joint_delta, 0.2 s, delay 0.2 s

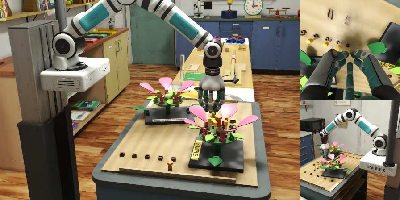R joints 0 47 82 0 51 126, 685 -2 110, 0 0 -100, -59 -81 0, 21, tips 0 -19 147, 17 -5 147, 11 15 147, -11 15 147, -18 -6 147. Torso joints 786. Base. Camera 770 -1396 634, -23 92 -33, 97 23 -3

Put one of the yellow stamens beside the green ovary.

R500510498500491500501t500500500i501500500m500501500r500500500l500500500 B500500500
